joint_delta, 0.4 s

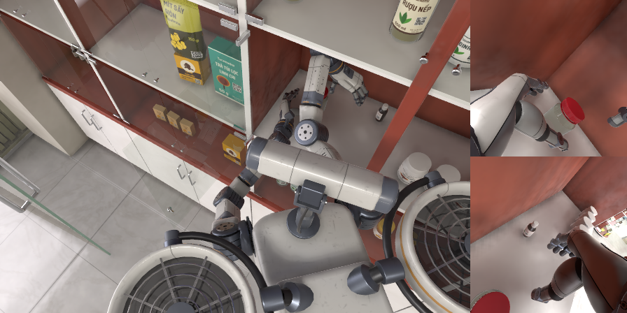R joints 87 -16 49 52 -102 -115 75, 497 -311 1458, 0 -1 -100, -52 -85 0, 80, tips 15 -1 124, 21 94 125, 4 94 125, -12 95 122, -28 96 107. L joints 42 -2 -54 84 -8 -39 122, 554 -193 1384, 33 -92 -23, -94 -34 0, 96, tips 15 11 124, 21 -104 125, 4 -104 125, -13 -105 122, -28 -103 103. Torso joints 936. Camera -223 168 2466, 49 -5 -87, -21 -98 -6

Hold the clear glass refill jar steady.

R502501500498500499500501t500500500i500500500m500500500r500500500l501500500 L540449454383438540603500t500499500i500500500m500501500l500500500 T499
